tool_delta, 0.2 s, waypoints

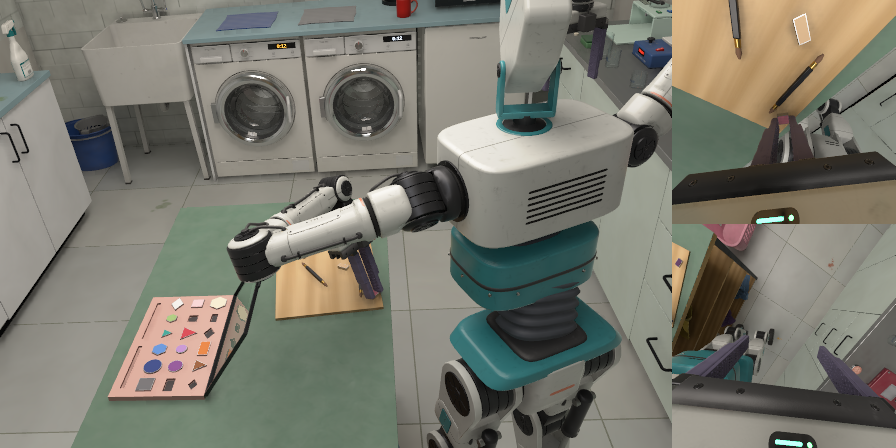R 505 571 1421, 0 100 0, 93 0 37, 128. L 10 936 1129, 27 93 -24, 67 0 74, 19. Base. Camera 963, -5 55 83, 100 8 0

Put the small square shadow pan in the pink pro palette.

R500500500 L506501476500500501481 B500500500
